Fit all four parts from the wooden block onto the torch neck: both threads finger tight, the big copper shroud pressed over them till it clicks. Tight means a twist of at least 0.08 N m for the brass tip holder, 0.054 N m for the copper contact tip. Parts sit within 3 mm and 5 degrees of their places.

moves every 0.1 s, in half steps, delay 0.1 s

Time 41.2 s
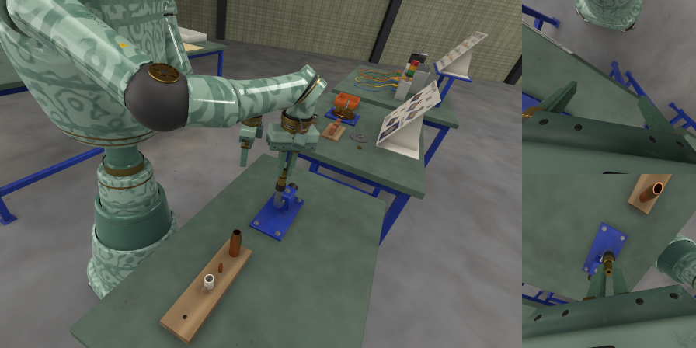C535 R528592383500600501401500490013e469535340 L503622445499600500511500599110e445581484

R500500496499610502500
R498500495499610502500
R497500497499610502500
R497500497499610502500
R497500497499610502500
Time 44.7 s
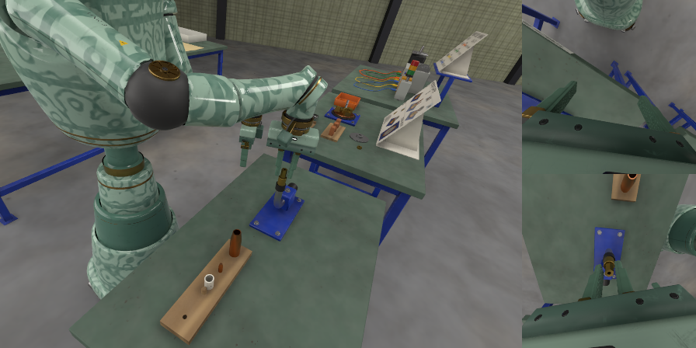C535 R528592383500600501400500506022e469534340 L503622445499600500511500599110e445581484

R498498499500390500500
R497498501501390498500
R498500499501390498500
R500500500500394500500
R500500500500412500500
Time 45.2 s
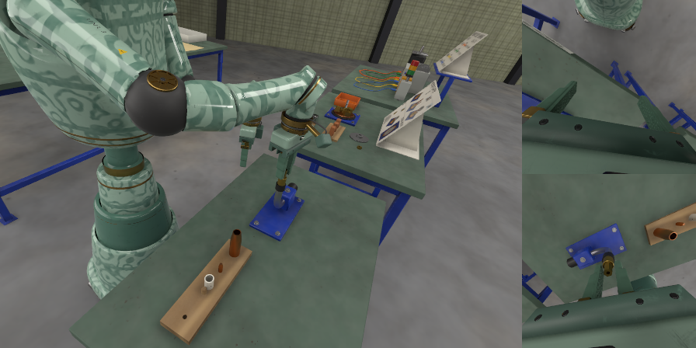C535 R528592383500600500445500416022e469538341 L503622445499600500511500599110e445581484

R500498500501436498500
R500498500501466498500
hold
hold
R497500501500500500486
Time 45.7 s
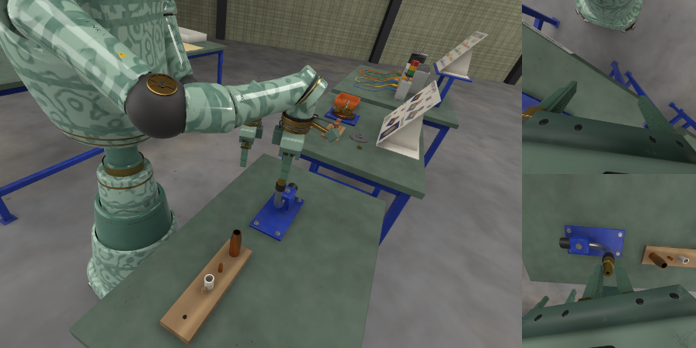C535 R528592383500600501482501402022e468539342 L503622445499600500511500599110e445581484

hold
hold
hold
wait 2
R499500497500544500504
R499500497499586502500
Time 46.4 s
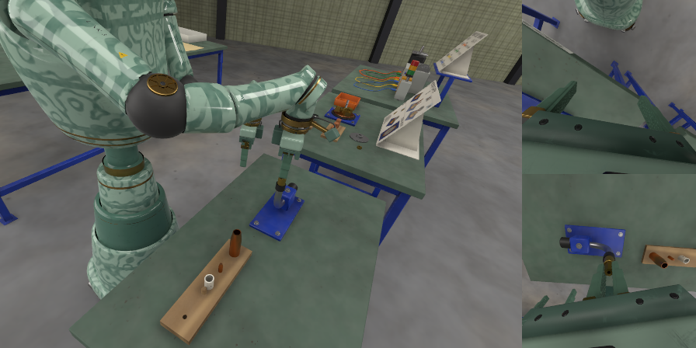C535 R528592383500600501478501402013e468539342 L503622445499600500511500599110e445581484

R499500497499602502500
R499500497499602502500
R499500497499602502500
R499500497499604502500
R499500497499604502500
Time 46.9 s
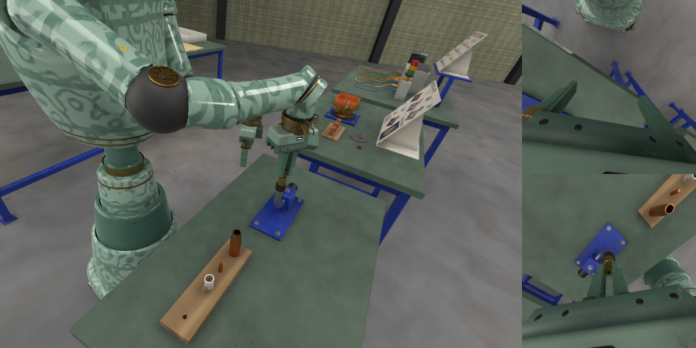C535 R528592383500600501408500461013e469536341 L503622445499600500511500599110e445581484

R499500497499602502500
R499500497499602502500
R499500497499602502500
R499500497499602502500
R499500497499602502500
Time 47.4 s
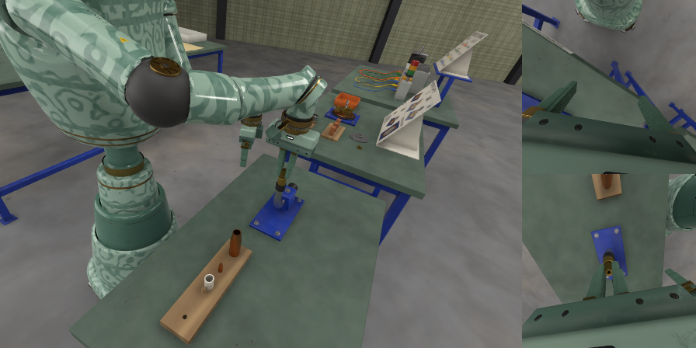C535 R528592383500600501415500553013e470533340 L503622445499600500511500599110e445581484

R499500497499604502500
R499500497499604502500
R499500497499602502500
R499500497499602502500
R499500497499602502500
